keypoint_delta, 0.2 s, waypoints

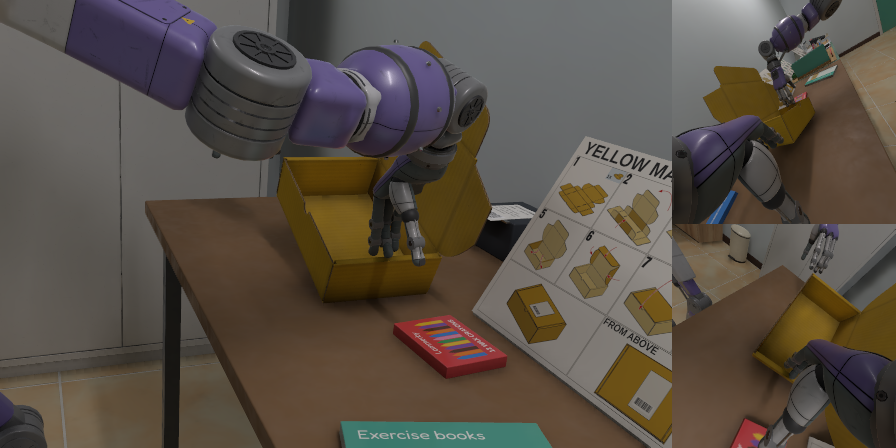R 106 313 880, 9 97 -21, -37 23 90, 95, tips 15 -12 123, 21 104 125, 4 92 127, -13 107 122. L -145 268 1200, 16 98 -12, -77 20 60, 96, tips 15 12 123, 21 -106 124, 4 -106 125, -13 -107 122. Base. Camera 1172, 3 31 95, 100 -8 0

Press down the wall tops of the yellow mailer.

R500510503501493491498502497t501499500i500501500m497523498r500500500 L501501501504498497497500502t500500500i500500500m500500500r500500500 B500500500
